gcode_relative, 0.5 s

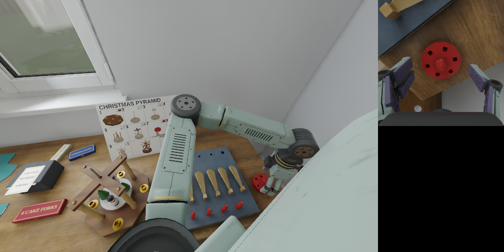R 232 -460 54, 0 1 -100, 54 -84 -1, 98. Base. Head -35 43. Camera 224 -47 596, 60 -42 -68, -57 -82 0

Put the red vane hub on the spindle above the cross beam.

G91 G1 X0.7 Y-0.4 Z-33.0
